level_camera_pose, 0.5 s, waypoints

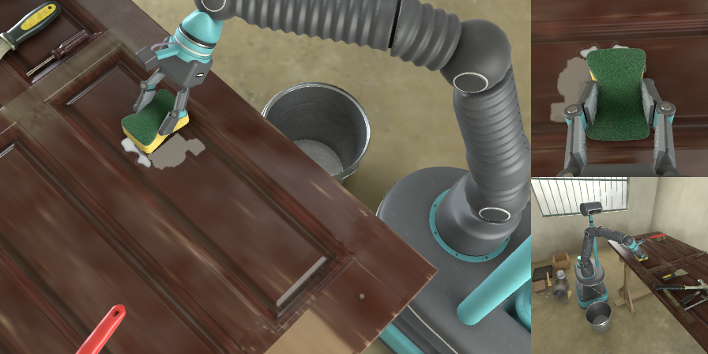R -139 1049 604, -45 76 -46, -71 1 70, 48. Camera 1892, 4 90 43, 100 -4 0
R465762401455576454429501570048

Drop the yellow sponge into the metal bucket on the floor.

R456763400454576454429500571046
